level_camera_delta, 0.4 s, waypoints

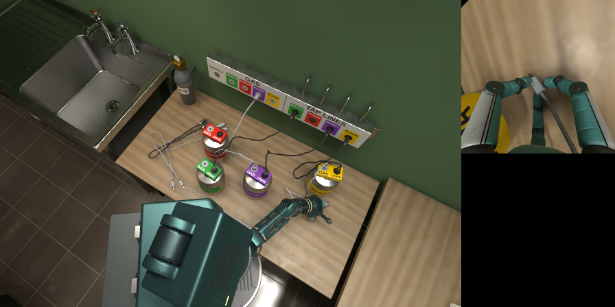R 371 1274 279, 41 91 9, -89 42 -18, 26, tips 0 -22 153, 18 10 152, -18 10 152. Base. Camera 1293, -2 91 41, 100 2 0

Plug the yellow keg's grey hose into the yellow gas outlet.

R501505498502501483493t500500500i495497501m505497501 B500500500
